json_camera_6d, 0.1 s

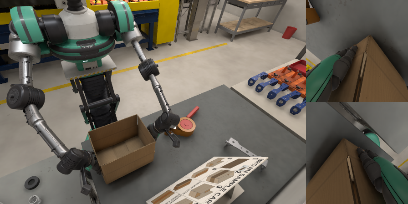R -190 242 715, 67 -8 74, -59 55 59, 30, tips 55 104 74, 27 144 96, 4 154 101, -18 145 97, -40 122 86. L -74 202 767, -88 47 3, -18 -28 -94, 30, tips 56 -104 74, 27 -144 97, 4 -153 102, -17 -144 98, -40 -123 85. Base. Camera 796, 7 -71 -70
{"right": {"position": [-0.190, 0.242, 0.715], "rotation": [0.457, 0.832, -0.315, -0.590, 0.548, 0.592], "gripper": 0.030, "thumb": [0.055, 0.104, 0.074], "index": [0.027, 0.144, 0.096], "middle": [0.004, 0.154, 0.101], "ring": [-0.018, 0.145, 0.097], "little": [-0.040, 0.122, 0.086]}, "left": {"position": [-0.074, 0.202, 0.767], "rotation": [0.430, 0.840, -0.332, -0.182, -0.279, -0.943], "gripper": 0.030, "thumb": [0.056, -0.104, 0.074], "index": [0.027, -0.144, 0.097], "middle": [0.004, -0.153, 0.102], "ring": [-0.017, -0.144, 0.098], "little": [-0.040, -0.123, 0.085]}, "base": [0.000, 0.000, 0.000]}

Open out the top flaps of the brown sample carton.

{"right": {"position": [-0.185, 0.245, 0.721], "rotation": [0.454, 0.836, -0.310, -0.580, 0.541, 0.609], "gripper": 0.027, "thumb": [0.055, 0.104, 0.074], "index": [0.027, 0.144, 0.097], "middle": [0.005, 0.149, 0.106], "ring": [-0.017, 0.141, 0.101], "little": [-0.040, 0.120, 0.088]}, "left": {"position": [-0.079, 0.208, 0.772], "rotation": [0.415, 0.849, -0.327, -0.165, -0.283, -0.945], "gripper": 0.028, "thumb": [0.054, -0.103, 0.077], "index": [0.027, -0.143, 0.098], "middle": [0.004, -0.151, 0.105], "ring": [-0.018, -0.143, 0.099], "little": [-0.040, -0.123, 0.085]}, "base": [0.000, 0.000, 0.000]}
